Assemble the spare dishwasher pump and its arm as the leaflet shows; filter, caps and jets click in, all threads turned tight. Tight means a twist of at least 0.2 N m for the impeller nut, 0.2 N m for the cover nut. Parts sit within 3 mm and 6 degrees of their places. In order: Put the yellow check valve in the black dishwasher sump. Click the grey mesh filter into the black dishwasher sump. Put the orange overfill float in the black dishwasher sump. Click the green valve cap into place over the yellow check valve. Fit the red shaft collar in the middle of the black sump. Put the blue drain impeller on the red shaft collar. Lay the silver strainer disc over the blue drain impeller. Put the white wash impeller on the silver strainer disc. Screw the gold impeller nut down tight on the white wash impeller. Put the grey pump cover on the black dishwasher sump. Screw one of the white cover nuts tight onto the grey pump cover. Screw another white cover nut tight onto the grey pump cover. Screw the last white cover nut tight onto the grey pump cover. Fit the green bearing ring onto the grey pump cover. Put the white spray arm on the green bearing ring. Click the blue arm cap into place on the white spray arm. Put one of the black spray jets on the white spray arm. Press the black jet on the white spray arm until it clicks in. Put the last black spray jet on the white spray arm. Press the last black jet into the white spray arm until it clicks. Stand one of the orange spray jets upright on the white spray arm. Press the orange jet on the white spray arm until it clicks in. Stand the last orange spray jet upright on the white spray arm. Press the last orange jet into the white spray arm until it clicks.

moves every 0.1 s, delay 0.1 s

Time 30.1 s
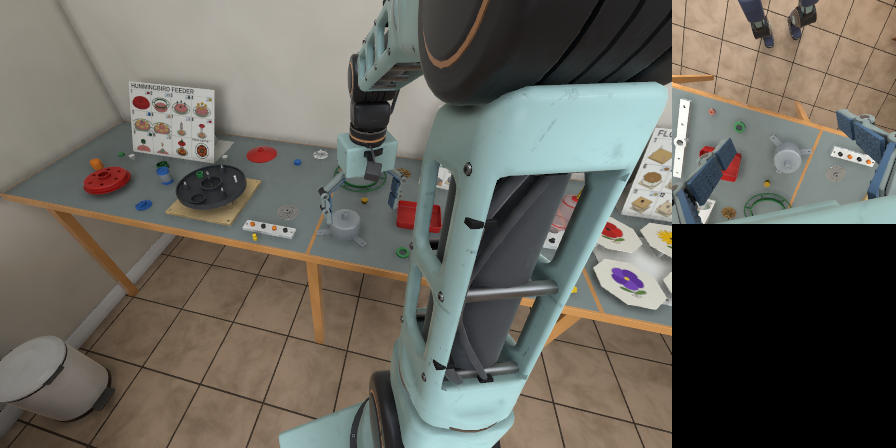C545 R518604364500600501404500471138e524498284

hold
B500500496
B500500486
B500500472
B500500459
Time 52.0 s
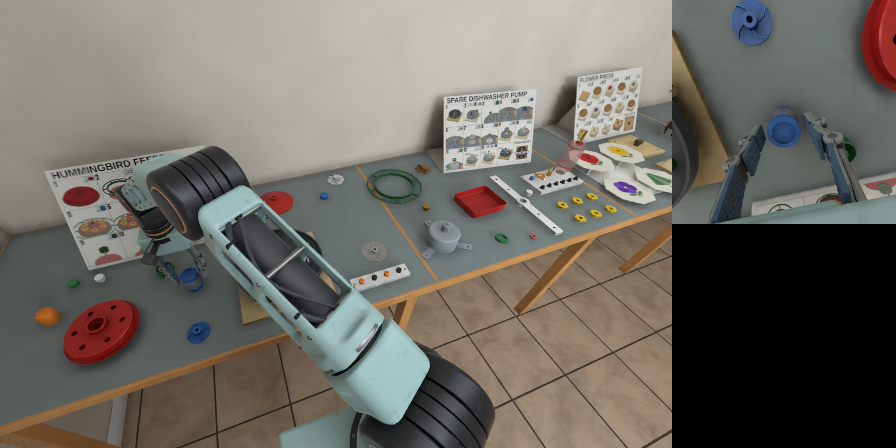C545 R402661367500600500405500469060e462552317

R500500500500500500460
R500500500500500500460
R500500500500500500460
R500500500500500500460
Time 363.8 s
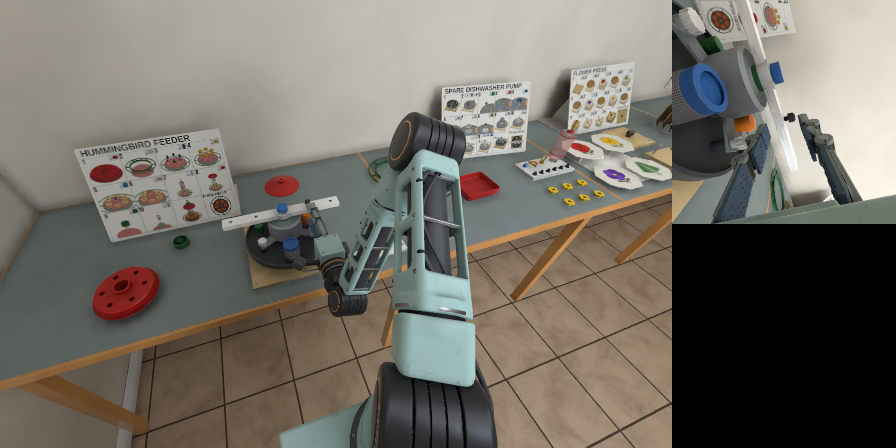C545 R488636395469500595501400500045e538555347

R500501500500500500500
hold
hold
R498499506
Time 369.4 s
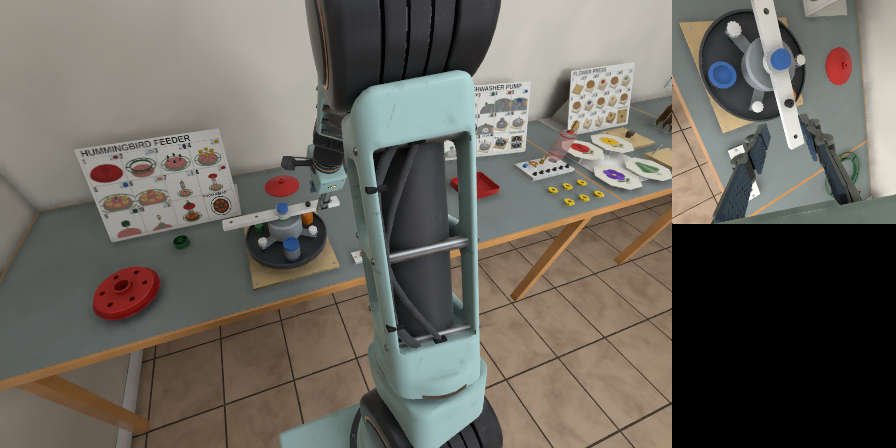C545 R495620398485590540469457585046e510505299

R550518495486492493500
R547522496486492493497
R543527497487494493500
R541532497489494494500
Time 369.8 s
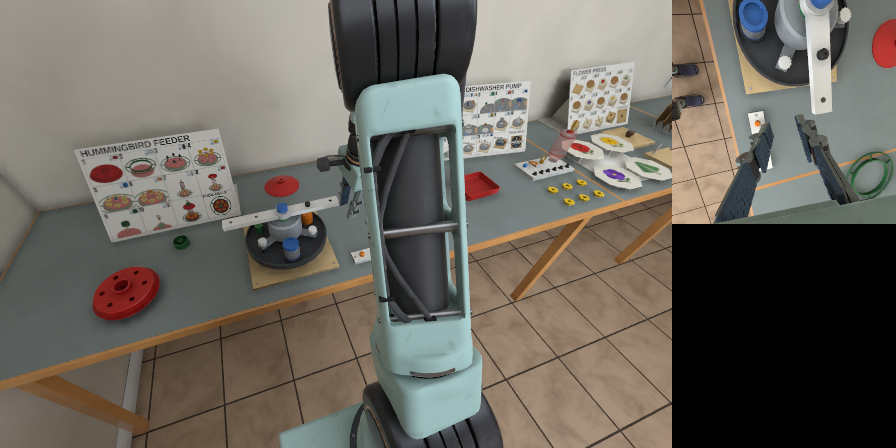C545 R516627396491598519456479587035e514510310

R535537496491495494500
R529542496492496495496
R519545498495497496500
R511541500498498498500
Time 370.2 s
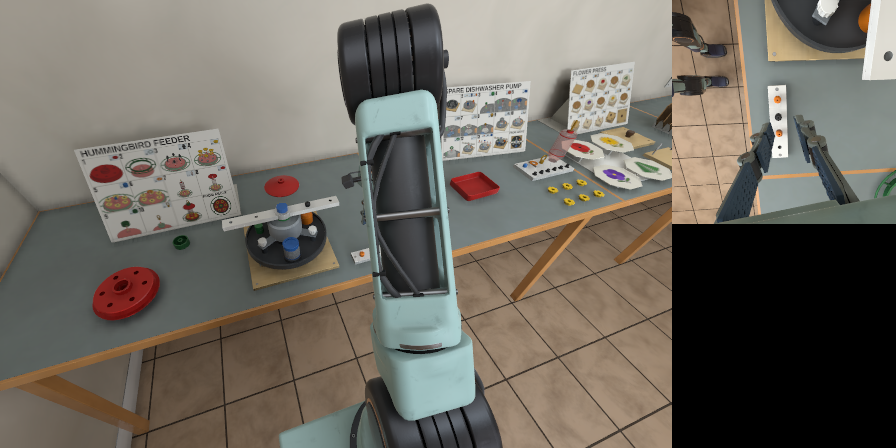C545 R531643394498600503448497585031e516520324

R505529500499499499500
R502519499
R500509500
hold
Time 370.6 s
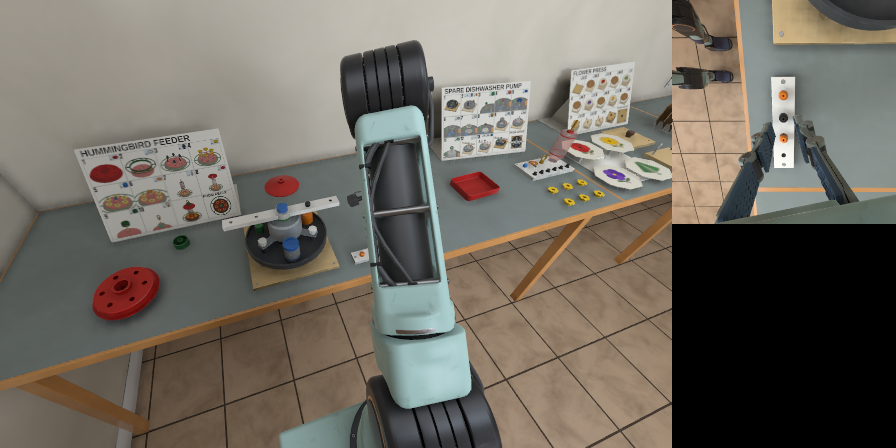C545 R534657394500600500446500584031e517528332

hold
hold
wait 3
R500500501
hold
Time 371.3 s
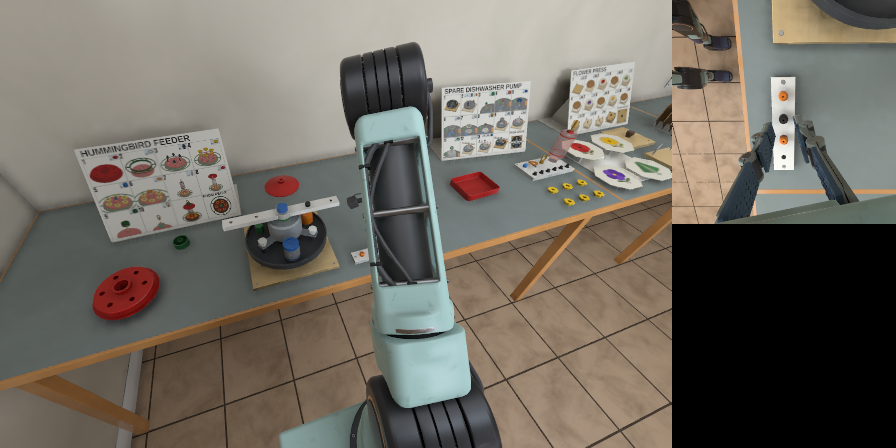C545 R534658394500600500446500584031e517528332

hold
R501506499
R501513499
R501518499
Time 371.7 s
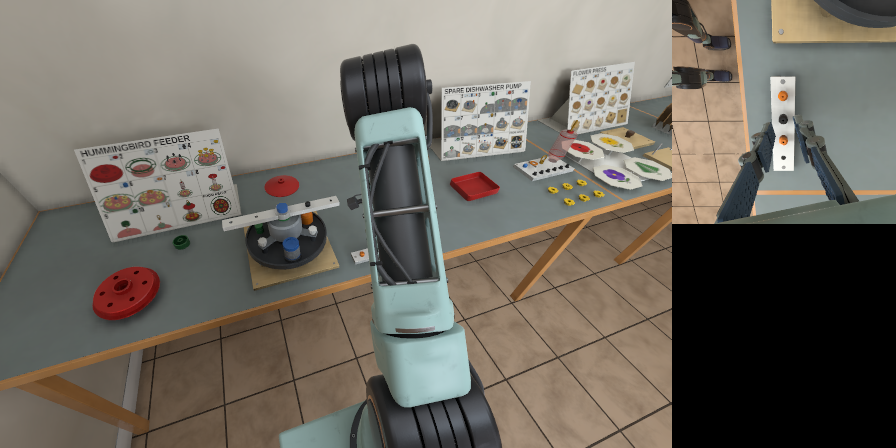C545 R535660394500600500446500584031e517529332

R500518499
R500516500
R500512500
R500507500
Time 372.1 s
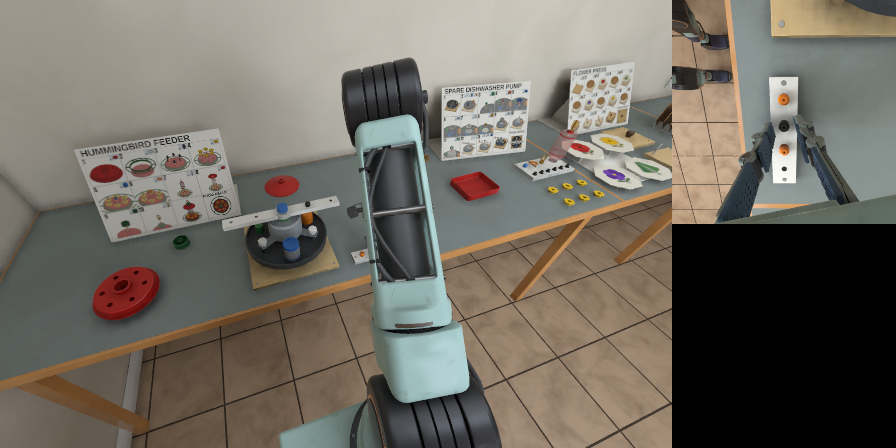C545 R535667394500600500447500584031e517533336

hold
hold
hold
R500500500500500500469
hold
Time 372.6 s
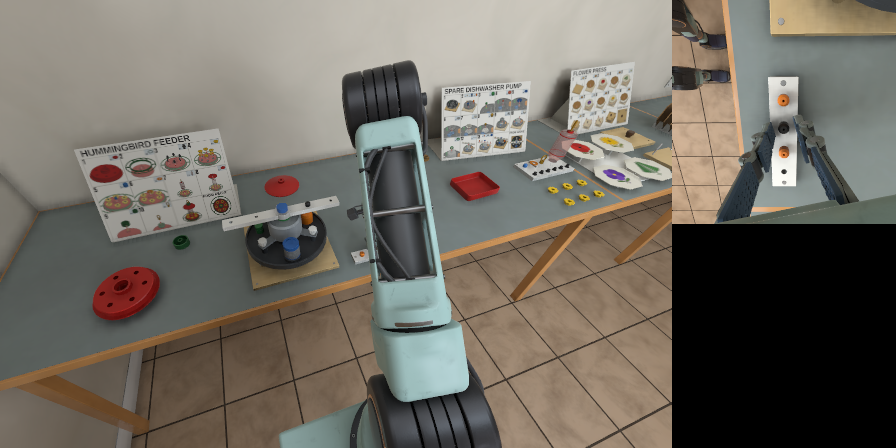C545 R535668394500600500447500585031e517534336

hold
hold
hold
hold
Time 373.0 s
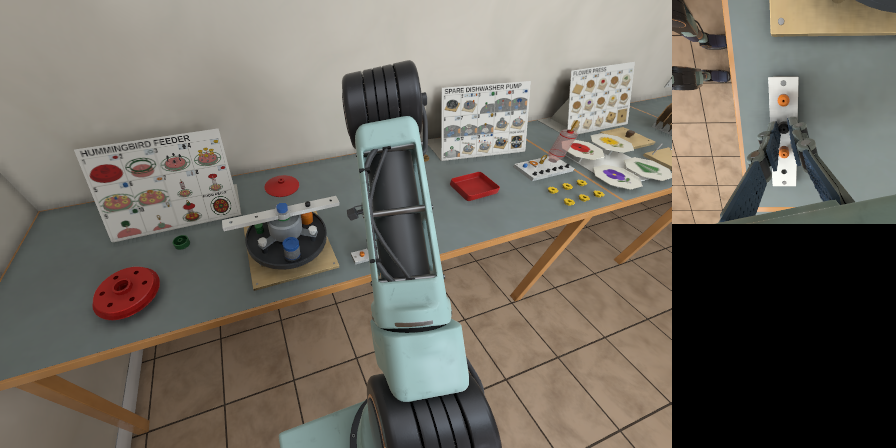C545 R535668394500600500447500585015e517534336

R500495500
R500487500
R499475500
R496464500
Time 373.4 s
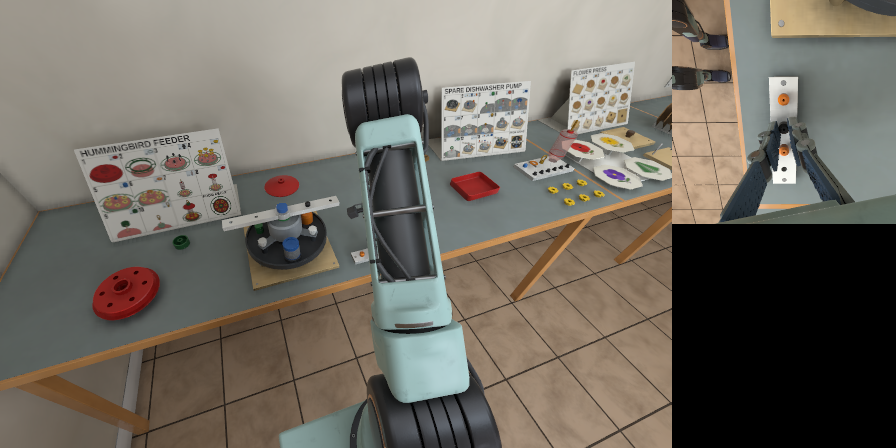C545 R535665394500600500446500584014e517532335

R489457500
R482456500
R476458501
R469461501
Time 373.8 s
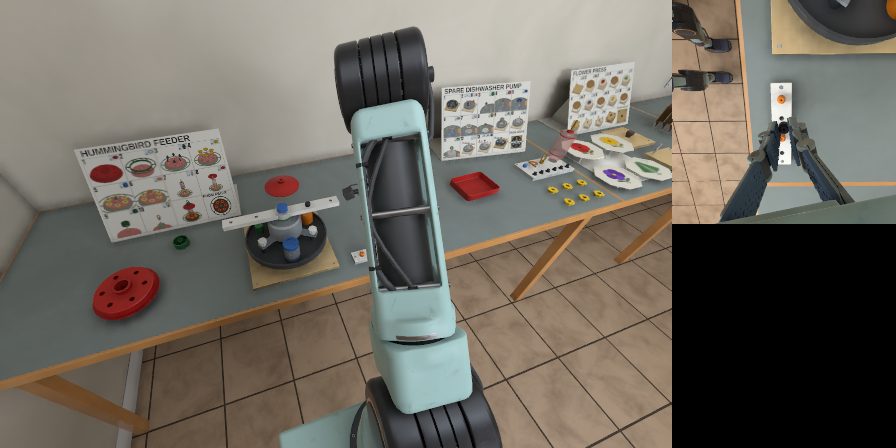C545 R530648394500600501447499585014e515523327

R463465501
R459470501
R457476501
R454480502
